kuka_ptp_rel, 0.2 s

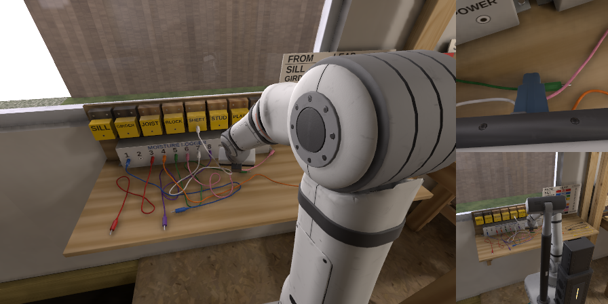R joints -7 5 126 -26 23 40, 541 24 23, 48 -11 -87, -21 -98 0, 0. Torso joints 268. Base. Head -9 38. Camera 9 137 512, 78 -12 -61, -15 -99 0

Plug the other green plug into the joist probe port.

PTP_REL {A1 -0.33, A2 -2.40, A3 -0.19, A4 1.10, A5 2.72, A6 -0.32}
